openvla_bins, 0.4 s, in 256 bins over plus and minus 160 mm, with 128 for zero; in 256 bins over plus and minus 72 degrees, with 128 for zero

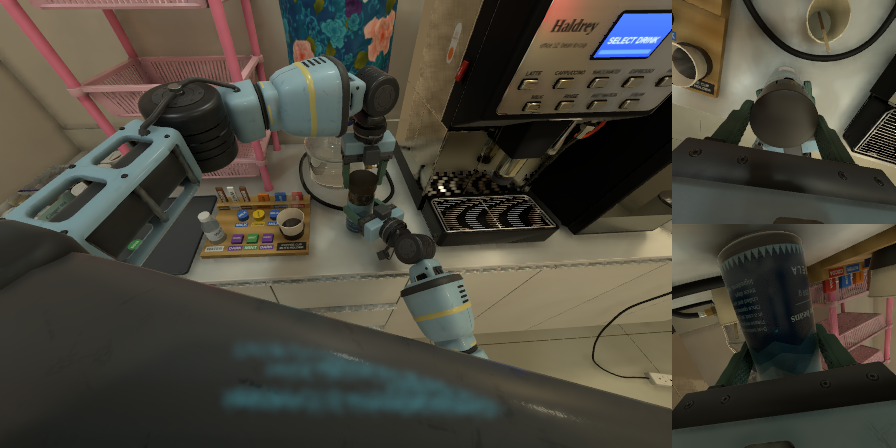R 66 -55 642, -54 -53 65, -84 41 -37, 74. L 68 -110 574, -1 65 76, 98 -12 12, 76. Base. Head 15 49. Camera 542, 0 -66 -75

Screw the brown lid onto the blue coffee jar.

128 128 128 128 128 128 149 128 129 129 127 180 189 159 128 128 128 128 128
